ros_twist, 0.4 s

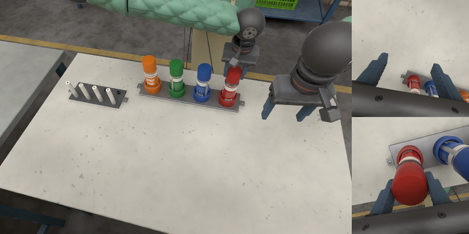R 611 35 168, 0 0 -100, -15 -99 0, 50. L 869 115 301, 0 0 -100, 0 -100 0, 75. Base. Camera 1180 -114 764, -52 -7 -85, -9 100 -3

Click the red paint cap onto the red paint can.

right_twist: {linear: {x: -0.004, y: 0.001, z: -0.056}, angular: {x: 0.00, y: -0.01, z: 0.00}}
right_gripper: {position: 0.039}
left_twist: {linear: {x: -0.003, y: 0.000, z: 0.002}, angular: {x: 0.00, y: 0.00, z: 0.00}}
left_gripper: {position: 0.075}
cmd_vel: {linear: {x: 0.000, y: 0.000}, angular: {z: 0.000}}
